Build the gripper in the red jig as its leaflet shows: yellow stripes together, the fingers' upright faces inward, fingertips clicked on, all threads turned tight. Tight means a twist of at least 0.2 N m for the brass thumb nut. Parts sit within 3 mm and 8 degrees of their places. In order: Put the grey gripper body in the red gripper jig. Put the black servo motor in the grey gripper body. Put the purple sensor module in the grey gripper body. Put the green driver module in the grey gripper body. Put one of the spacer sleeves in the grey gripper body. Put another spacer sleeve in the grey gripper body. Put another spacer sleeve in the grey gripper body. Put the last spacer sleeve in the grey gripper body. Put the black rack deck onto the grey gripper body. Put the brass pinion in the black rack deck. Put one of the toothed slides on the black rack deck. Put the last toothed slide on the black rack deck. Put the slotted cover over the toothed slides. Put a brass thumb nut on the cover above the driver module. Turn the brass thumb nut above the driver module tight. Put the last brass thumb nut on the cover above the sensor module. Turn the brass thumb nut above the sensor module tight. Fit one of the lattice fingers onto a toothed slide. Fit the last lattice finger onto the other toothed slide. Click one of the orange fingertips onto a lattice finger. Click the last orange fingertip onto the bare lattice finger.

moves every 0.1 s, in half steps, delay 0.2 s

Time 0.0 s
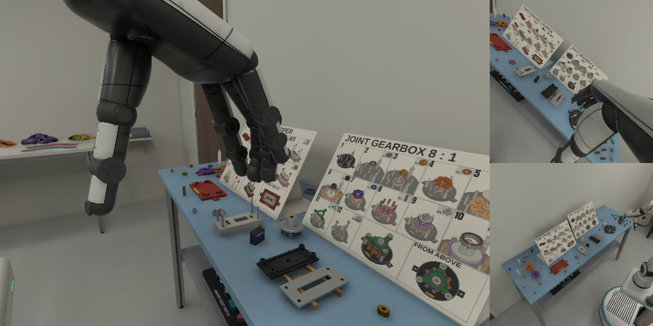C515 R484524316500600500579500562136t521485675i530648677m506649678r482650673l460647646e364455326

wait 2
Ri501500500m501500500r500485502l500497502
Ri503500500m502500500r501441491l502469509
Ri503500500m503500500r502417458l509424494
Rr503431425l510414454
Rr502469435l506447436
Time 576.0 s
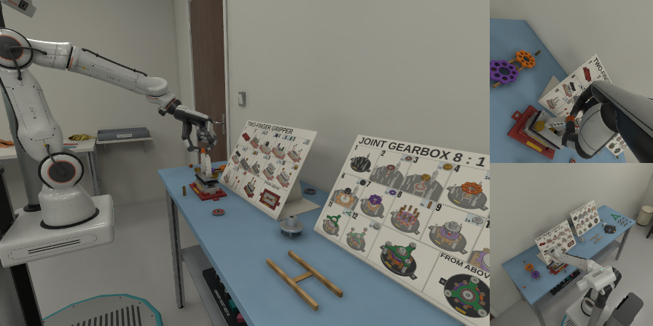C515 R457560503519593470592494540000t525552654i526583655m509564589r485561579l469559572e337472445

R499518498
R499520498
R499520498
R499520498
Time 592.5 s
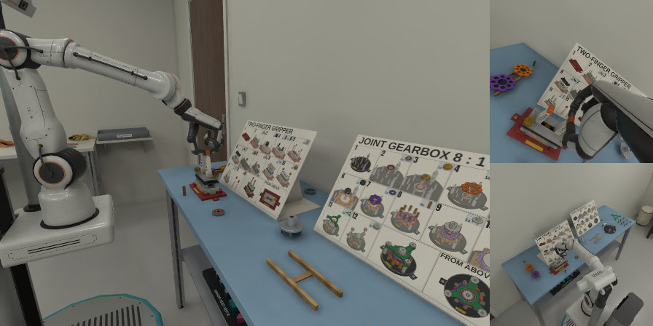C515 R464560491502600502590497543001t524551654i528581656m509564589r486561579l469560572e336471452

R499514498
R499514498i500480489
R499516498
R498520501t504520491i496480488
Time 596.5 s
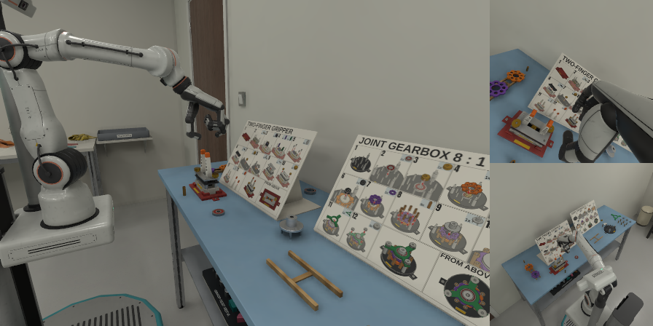C515 R467541482502600503590497543029t523531657i523602658m509561605r486557594l469555585e335471453

R514498463498500501500
R505500482
R502500493
R499500498
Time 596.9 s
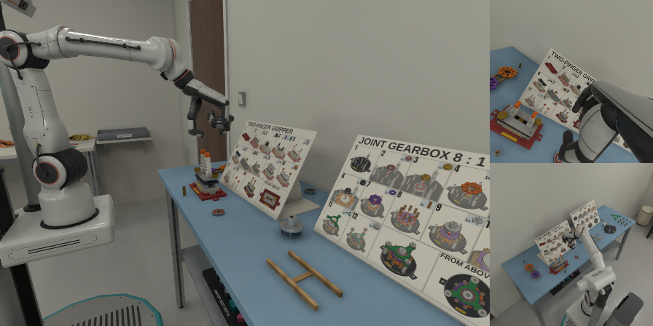C515 R472538470502600503590497543029t523531657i523602658m509561605r486557594l469555585e339471455

hold
hold
hold
hold
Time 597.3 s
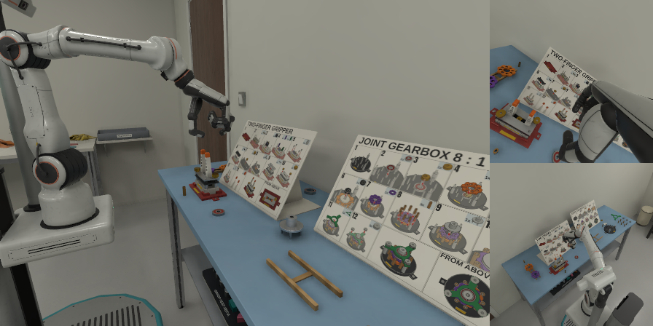C515 R472538470502600502590497543029t523531657i523602658m509561605r486557594l469555585e339471455

hold
hold
hold
hold
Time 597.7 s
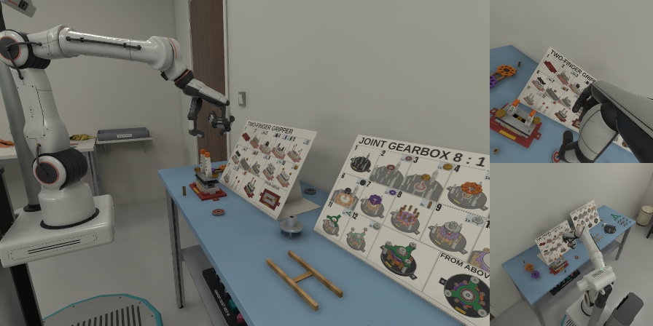C515 R472538470502600502590497543029t523531657i523602658m509561605r486557594l469555585e339471455

done
